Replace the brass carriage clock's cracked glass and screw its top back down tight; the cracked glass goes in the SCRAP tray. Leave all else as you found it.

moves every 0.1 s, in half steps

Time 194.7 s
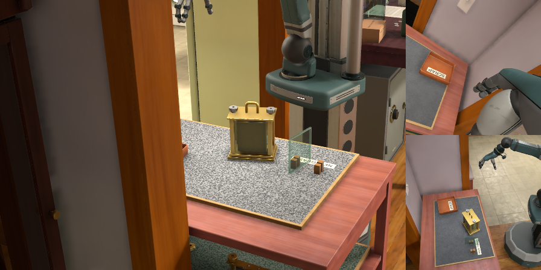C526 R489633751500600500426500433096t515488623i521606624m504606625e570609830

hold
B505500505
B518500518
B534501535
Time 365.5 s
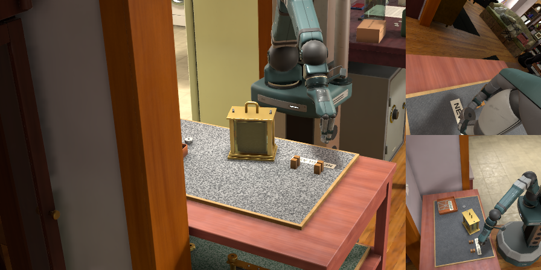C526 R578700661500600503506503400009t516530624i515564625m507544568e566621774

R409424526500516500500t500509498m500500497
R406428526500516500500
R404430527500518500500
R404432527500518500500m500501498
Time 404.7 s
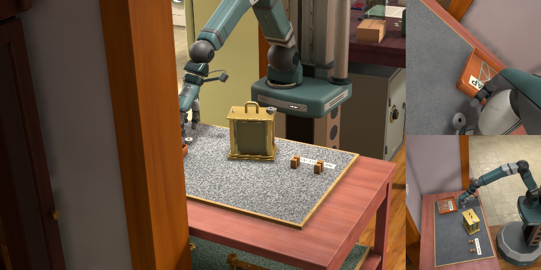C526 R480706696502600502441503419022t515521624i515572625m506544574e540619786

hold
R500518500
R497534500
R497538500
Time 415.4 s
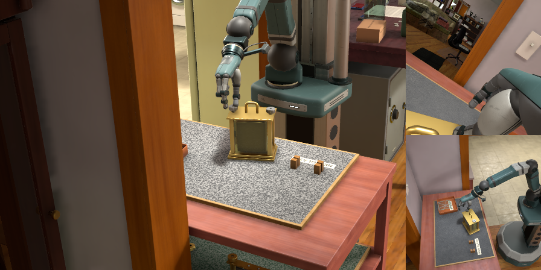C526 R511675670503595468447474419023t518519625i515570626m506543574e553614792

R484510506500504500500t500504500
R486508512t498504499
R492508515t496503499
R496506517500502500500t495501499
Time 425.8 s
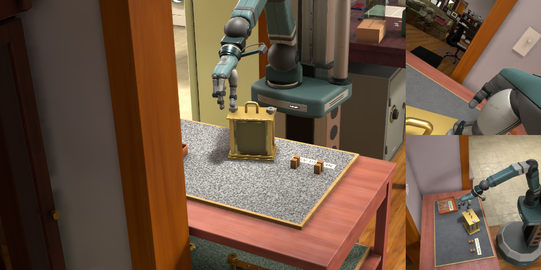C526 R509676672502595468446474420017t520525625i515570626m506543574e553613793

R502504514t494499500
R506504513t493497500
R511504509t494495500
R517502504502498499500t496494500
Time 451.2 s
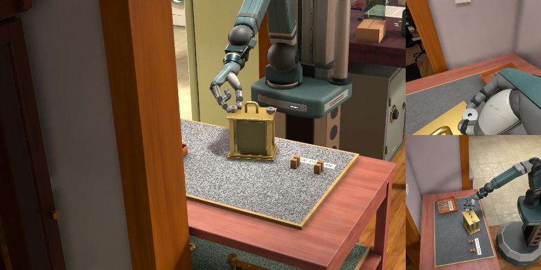C526 R514682678532573439407511464008t515530624i516562626m506544564e556611799

R499496496533474517500t500498500i500502500
R499494493549456526500t500497500i500504500
R500494487555436537500t500495500i500507499m500500502
R504494486552420542500t500495500i499506499m500501504
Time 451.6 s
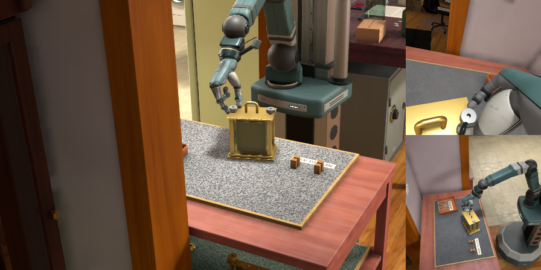C526 R513681678528594480424509436016t515525624i517568626m506544566e553614791

R508496488542412546500t500495500i499503499m500500506
R509498492534412545500t500501500i499500500m500500506
R509498495521426537500t500502500m500499505
R507500496511448528500m500500502
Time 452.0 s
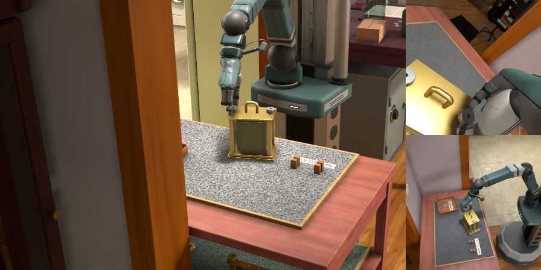C526 R514681677501599511468510406017t515524624i515570626m506543573e550618783

R504500499505472515500m500500502
hold
hold
R502500499500500500500
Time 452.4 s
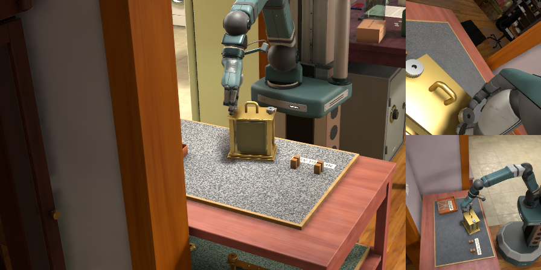C526 R514681677496599512476510404017t515525624i515570626m506543574e551618782

hold
R500500500t500504500i500494499
hold
R500500503499502498500t500499500i500495500
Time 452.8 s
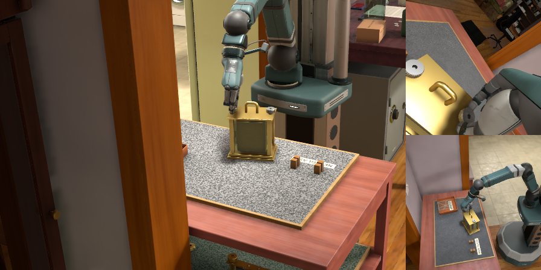C526 R514681677495599512476510404013t515526624i516565625m506543574e551618782

R500500500500506497500i500496500
R498500501498518491500t500501500i499500500
R496502501493536482500t500508499i500495498m500500499
R494500505485558471500t501514497i502490496m500500497
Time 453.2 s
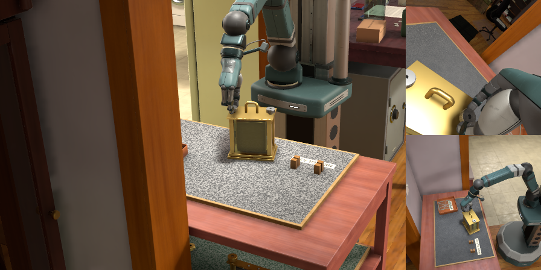C526 R514681677508599507459510410011t515528624i515563625m506544574e550618783

R491500508476576460500t501510497i502491497
R491500511465586456500t501510497i501490497m500500497
R493502514451586455500t503508498i501492498m500500497
R496506514444576459500t504506499i500494499m500500497
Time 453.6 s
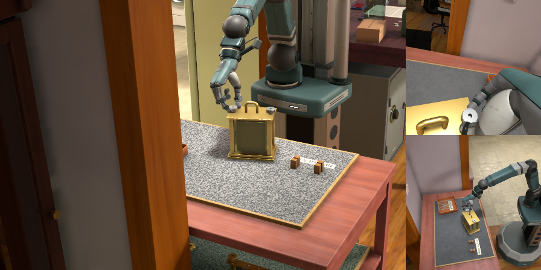C526 R514681678532588466416509446009t512529623i516563625m506544570e553614791

R497506515440560464500t505505499i500496499m500500497
R496506514455540475500t503506499i500493498m500500497
R496504511478518487500t501507498i501492497m500500497
Rt501508498i501490497m500500497
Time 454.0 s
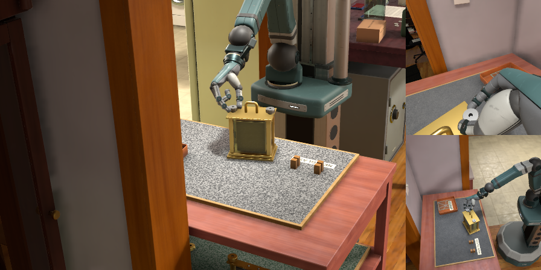C526 R514682678532570436407510465008t516530623i516563625m507544566e556611799

Rt501510498i501489497m500500497
Rt502511497i502488496m500501498
R498500501504498502500t501506498i501494498m500501500
R497500503510494505500t500499500i500500499m500500502
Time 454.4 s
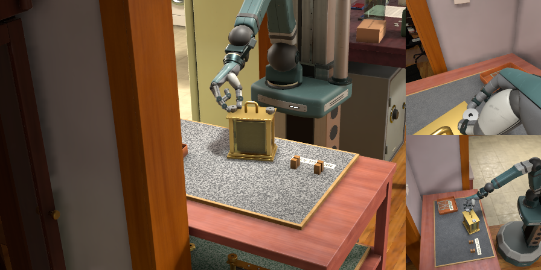C526 R514682678532571437407510465008t516530623i516563625m507545564e556611799

R497498500523482512500t500498500i500503500
R498494494542466522500t500498500
R501492489554446532500i500501500
R504494486555428540500
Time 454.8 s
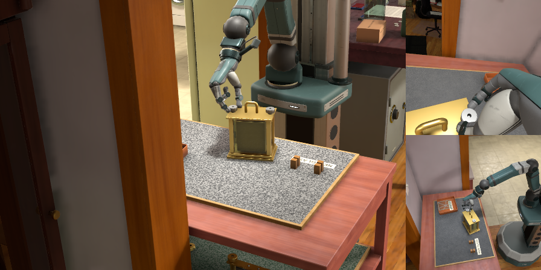C526 R513681678531589466416509446013t516527624i516565625m507544565e553613793

R505496488549416545500
R506498489539410545500t499501500
R509498492528418542500
R509498495516436534500
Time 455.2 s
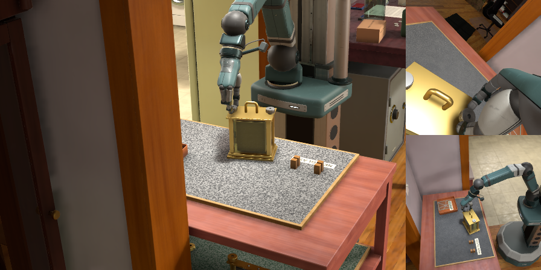C526 R513681678507599508459510409013t516527624i516565625m507544565e550617784

R506498498508460522500
R502500499502482509500t499502499
R502502499
R502500499500500500500
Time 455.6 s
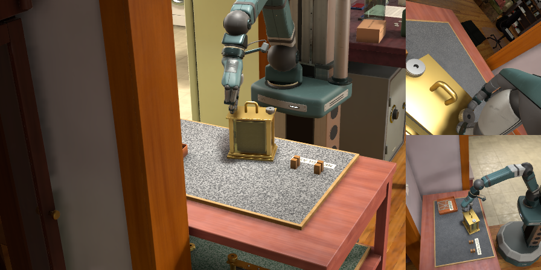C526 R514681678495599512476510404013t516526623i516565625m507544565e551618783

R500500500
Rt499498501i499499501m500499509
R500500500500502500500
R500500500499504498500i499497501
R500500500500506497500i500495500
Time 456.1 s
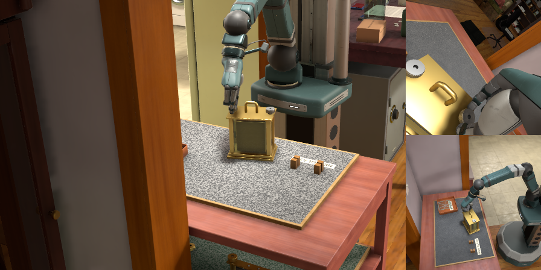C526 R514681678496599512475510404014t515524624i515564626m507543574e551617783

R498500501498516491500i501494500
R494500502493536482500t501504500i501496499
R492500507485558471500t501509498i502491497m500500498
R492502509476576460500t501515496i502485494m500500497
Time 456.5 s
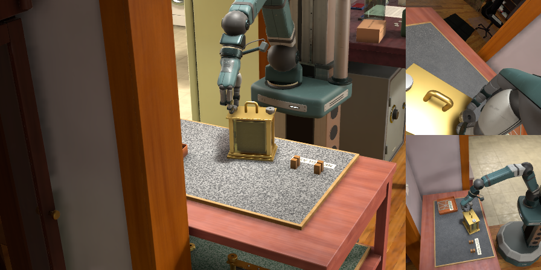C526 R514681678508599507458510410012t515526624i516562626m507543574e551617784

R492502512465586456500t501517495i502481493m500500497
R495502515452586454500m500500497
R496504517444578459500t505516496m500500497
R497506518440562464500t508515496m500500497
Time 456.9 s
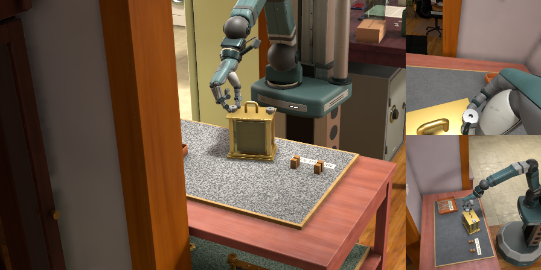C526 R514681678532586460413509451008t510529623i515561625m507543570e554613795

R497506515452542475500m500500497
R498504510475520487500
Rt503514496m500500497
hold
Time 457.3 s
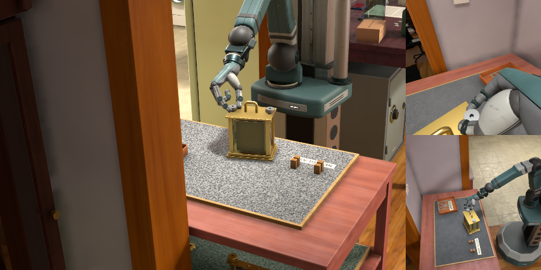C526 R513682679531571436407510465006t515530623i516559625m507543567e556611799

R498498504i503484494m500500497
Rt501507498i501492497m500500499
Rt500501500i499500500m500500502
Rt500498500i499502500m500500502
Rt500496500i500504500
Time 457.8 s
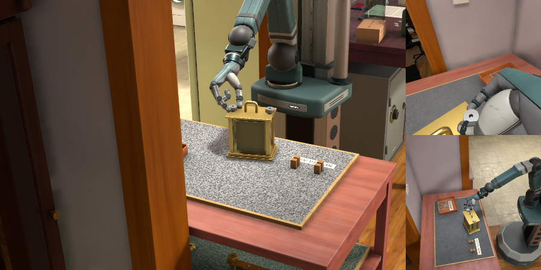C526 R513682679531571437407510466009t515528624i515561625m507543566e556611800

Rt500490500i500512500m500500502
Rt500487500i500517499m500499503
Rt500493500i500512500m500498504
Ri500504500m499500505
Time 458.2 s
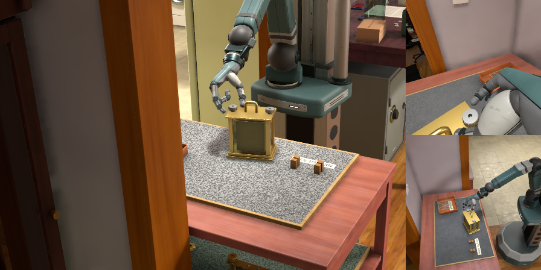C526 R513682679531571437407511466028t515517624i515577625m507542570e556611800

Rm499501505
hold
R500490500
R500470500
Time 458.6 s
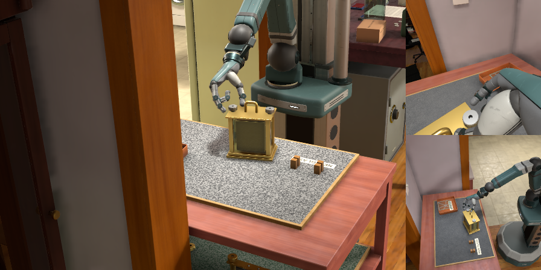C526 R513681679531571437407511466028t515517624i515577625m506543574e556611800

R503454503501494507500
R505450509506484519500
R508452512509474532500
R510454515512466542500
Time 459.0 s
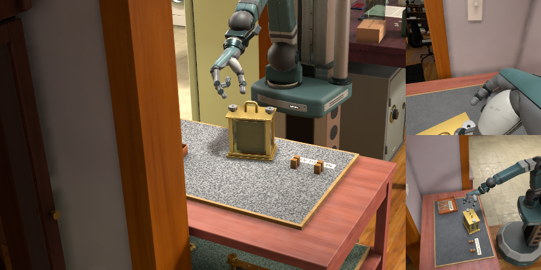C526 R514670681527579444412497453028t515517624i515577625m506543574e558610804

R512456516514462546500
R513458518514462546500
R514460519514462546500
R514460519515462548500
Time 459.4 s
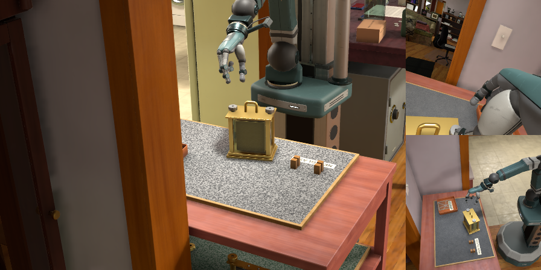C526 R516662686510591459434475429028t515517624i515576625m506543574e561609810

R513466518514464546500
R512472516512466545500
R512480514510472536500
R509490511507480526500
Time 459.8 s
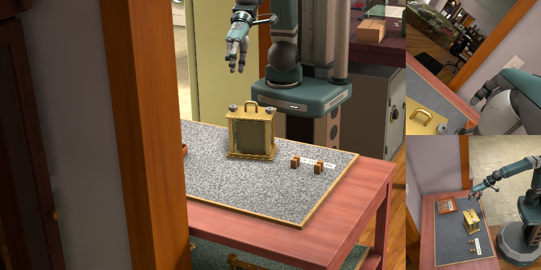C526 R518656690491594467461466415028t515517624i515576625m506543574e563609815

R507498508504488517500
hold
R502500499501498502500
hold
